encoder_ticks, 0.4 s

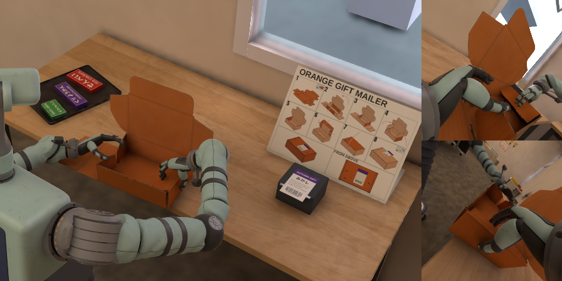R joints 59 37 -43 69 124 -85 -43, 547 -101 55, -1 14 -99, -7 99 14, 51, tips 13 10 104, 18 73 105, 3 75 105. L joints 20 25 -14 85 132 -43 1, 527 109 79, 0 -100 -3, -99 0 -12, 61, tips 18 -4 105, 18 -77 105, 5 -79 105. Torso joints 235. Base. Camera -512 -821 1323, 66 38 -65, 54 -84 6
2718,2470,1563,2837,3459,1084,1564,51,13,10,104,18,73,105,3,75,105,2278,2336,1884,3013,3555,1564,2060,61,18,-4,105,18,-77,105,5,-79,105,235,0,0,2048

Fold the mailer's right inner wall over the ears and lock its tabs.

2753,2474,1512,2852,3399,1071,1631,27,13,17,104,18,64,105,3,69,105,2278,2335,1883,3011,3555,1563,2060,63,13,-2,105,18,-77,105,4,-78,105,234,0,0,2048
